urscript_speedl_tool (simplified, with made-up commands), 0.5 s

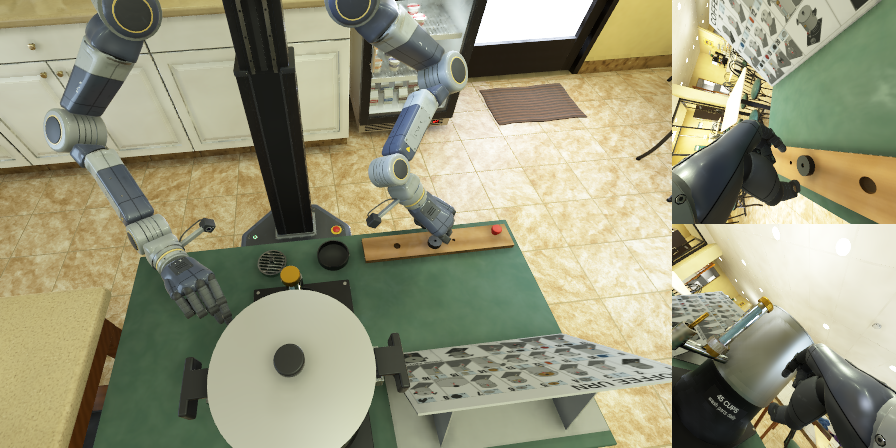R -218 621 240, 47 61 -64, 53 -77 -35, 27, tips 15 18 124, 15 76 125, 6 43 74, -10 40 66, -22 39 60. L 235 730 501, 29 91 31, -72 -1 69, 29, tips 15 -16 125, 15 -78 126, 6 -44 74, -9 -40 66, -21 -39 60. Base. Camera 807, -1 81 59, 100 2 0

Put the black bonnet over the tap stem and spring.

right: speedl(in_tool([0.000, 0.000, 0.000, 0.00, 0.00, 0.00]), a=5)
right: rq_move(185)
right: set_thumb([0.000, 0.000, 0.000])
right: set_index([0.000, 0.000, 0.000])
right: set_middle([0.000, 0.000, 0.000])
right: set_ring([0.000, 0.000, 0.000])
right: set_little([0.000, 0.000, 0.000])
left: speedl(in_tool([-0.011, -0.009, 0.038, -0.07, 0.01, -0.14]), a=5)
left: rq_move(177)
left: set_thumb([0.000, 0.000, 0.000])
left: set_index([0.000, 0.000, 0.000])
left: set_middle([0.000, 0.000, 0.000])
left: set_ring([0.000, 0.000, 0.000])
left: set_little([0.000, 0.000, 0.000])
set_base([0.000, 0.000, 0.000])
